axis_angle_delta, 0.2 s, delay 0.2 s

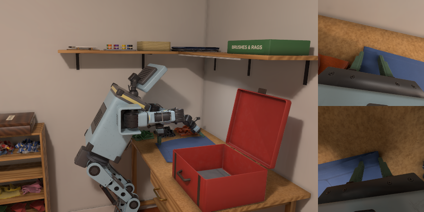R 358 105 19, 0 -1 -100, 7 100 -1, 42. L 780 199 18, 71 -1 -71, -1 -100 0, 42. Base. Camera -240 -1922 767, 27 94 -21, 96 -28 2

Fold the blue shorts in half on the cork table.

right position: 0.0 0.0 -0.4
left position: 0.0 0.0 -0.4
base: 0.0 0.0 0.0
